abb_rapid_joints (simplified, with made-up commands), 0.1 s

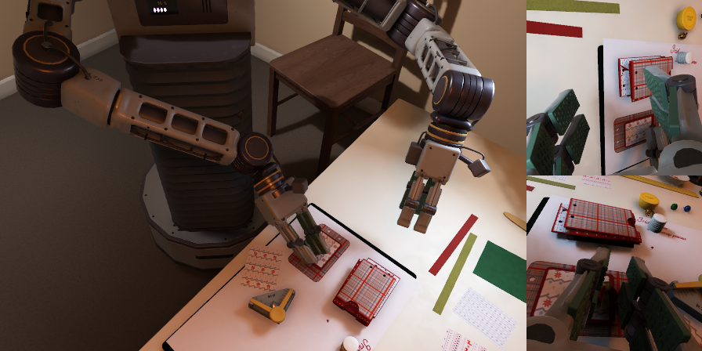R joints 82 -2 -113 79 -164 43 93, 627 258 45, 70 49 -51, 58 -82 0, 21. L joints 16 63 -7 102 73 -76 76, 604 449 124, 43 -23 -87, 77 -41 49, 70. Torso joints 256. Camera 1013 133 738, -65 4 -76, 7 100 0
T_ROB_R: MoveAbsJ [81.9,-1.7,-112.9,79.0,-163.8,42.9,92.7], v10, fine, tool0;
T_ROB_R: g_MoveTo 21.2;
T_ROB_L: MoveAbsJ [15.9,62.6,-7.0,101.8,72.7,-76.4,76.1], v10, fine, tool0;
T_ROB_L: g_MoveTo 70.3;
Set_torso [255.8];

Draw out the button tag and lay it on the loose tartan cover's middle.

T_ROB_R: MoveAbsJ [81.3,-2.3,-112.9,77.8,-164.1,42.6,92.7], v50, fine, tool0;
T_ROB_R: g_MoveTo 15.5;
